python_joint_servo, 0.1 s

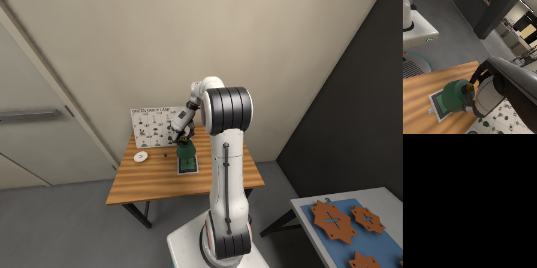R joints 20 20 94 -3 107 -163, 531 -64 242, 0 1 -100, -20 98 1, 16, tips 24 40 155, 25 92 157, 9 64 89, -14 61 80, -31 59 72. Torso joints 485. Camera 14 115 797, 64 -36 -68, -49 -87 0
arm.servo_j([0.356, 0.355, 1.633, -0.049, 1.864, -2.849])
arm.gripper.move(0.016)
arm.move_thumb(0.024, 0.040, 0.155)
arm.move_index(0.025, 0.092, 0.157)
arm.move_middle(0.009, 0.064, 0.089)
arm.move_ring(-0.014, 0.061, 0.080)
arm.move_little(-0.031, 0.059, 0.072)
torso.move(0.485)

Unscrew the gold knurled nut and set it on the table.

arm.move_thumb(0.024, 0.041, 0.155)
arm.move_index(0.024, 0.093, 0.157)
arm.move_middle(0.009, 0.063, 0.097)
arm.move_ring(-0.014, 0.057, 0.085)
arm.move_little(-0.031, 0.057, 0.077)
